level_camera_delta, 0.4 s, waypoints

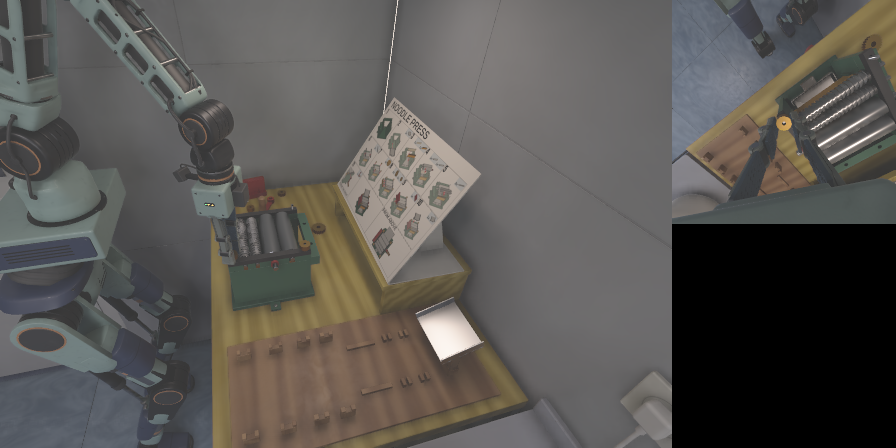R -203 524 564, 0 100 0, 11 0 99, 23. Base. Camera 700, 3 62 79, 100 -4 0

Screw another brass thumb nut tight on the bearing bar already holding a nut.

R500501499500434500510 B500500500
